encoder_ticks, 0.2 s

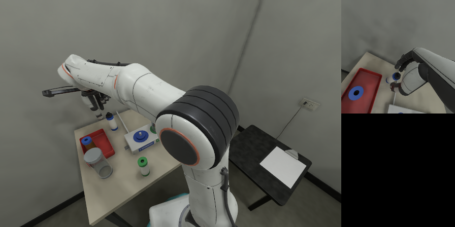R joints -36 10 90 -35 57 19, 597 345 177, -1 -1 -100, 98 18 -1, 55, tips 21 28 177, 34 105 178, 9 105 178, -14 57 93, -31 56 83. Torso joints 315. Camera 22 134 609, 72 -21 -67, -28 -96 0
1637,2157,3068,1645,2700,2270,55,21,28,177,34,105,178,9,105,178,-14,57,93,-31,56,83,315

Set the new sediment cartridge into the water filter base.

1672,2180,3055,1667,2670,2245,56,21,28,177,33,104,178,9,105,178,-14,57,93,-30,56,84,315
